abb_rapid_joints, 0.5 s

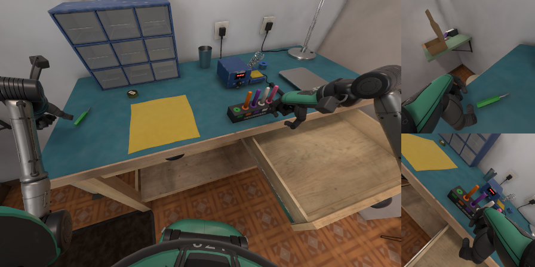R joints 27 46 -6 120 61 -86 -4, 479 -234 934, 0 0 -100, 82 58 0, 16, tips 18 25 107, 17 68 108, 6 43 74, -10 40 66, -21 39 59. L joints 15 28 26 120 -7 -107 72, 430 530 935, 35 3 -94, 7 -100 0, 16, tips 17 -26 106, 17 -69 107, 7 -44 74, -10 -40 66, -21 -39 60. Torso joints 230. Base. Head 5 44. Camera 141 7 1273, 61 6 -79, 9 -100 -1
T_ROB_R: MoveAbsJ [27.3,45.8,-6.3,120.2,60.6,-86.5,-3.8], vmax, fine, tool0;
T_ROB_R: g_MoveTo 15.9;
T_ROB_R: Set_thumb [17.5,25.0,106.6];
T_ROB_R: Set_index [17.3,68.5,107.6];
T_ROB_R: Set_middle [6.5,43.3,74.2];
T_ROB_R: Set_ring [-9.6,40.0,65.8];
T_ROB_R: Set_little [-20.9,39.4,59.1];
T_ROB_L: MoveAbsJ [15.0,27.7,25.6,119.7,-6.7,-106.8,72.4], vmax, fine, tool0;
T_ROB_L: g_MoveTo 15.7;
T_ROB_L: Set_thumb [17.3,-25.5,106.5];
T_ROB_L: Set_index [17.4,-68.8,107.4];
T_ROB_L: Set_middle [6.6,-43.6,74.2];
T_ROB_L: Set_ring [-9.9,-40.1,65.7];
T_ROB_L: Set_little [-21.4,-39.2,59.7];
Set_torso [229.7];
Set_base [0.0,0.0,0.0];
Set_head [5.0,44.0];

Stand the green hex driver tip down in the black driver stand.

T_ROB_R: g_MoveTo 15.7;
T_ROB_R: Set_index [17.3,68.0,107.5];
T_ROB_R: Set_middle [6.5,43.3,74.3];
T_ROB_R: Set_ring [-9.7,40.5,65.7];
T_ROB_R: Set_little [-20.6,39.4,59.1];
T_ROB_L: MoveAbsJ [14.0,26.4,24.3,116.9,-6.5,-101.8,72.6], vmax, fine, tool0;
T_ROB_L: g_MoveTo 15.3;
T_ROB_L: Set_thumb [17.2,-25.6,105.8];
T_ROB_L: Set_middle [6.6,-43.6,74.3];
T_ROB_L: Set_ring [-10.0,-40.1,65.8];
T_ROB_L: Set_little [-21.2,-39.2,59.7];
